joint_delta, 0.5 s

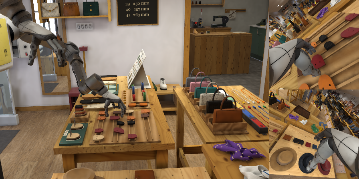R joints 59 69 -25 123 -111 99 -124, 528 -239 1338, 0 0 -100, 100 0 0, 104, tips 9 -10 133, 25 112 135, 7 113 135, -11 113 131. L joints 27 61 -69 103 8 -53 92, 576 355 901, 0 0 -100, -97 -23 0, 71, tips 11 -7 134, 26 -95 135, 7 -94 135, -11 -44 72. Torso joints 932. Base. Camera 1045 -1108 1521, -22 93 -29, 97 22 -3

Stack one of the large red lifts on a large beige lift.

L492487501480489510502482t502493500i500511500m500510500r500500500 B500500500
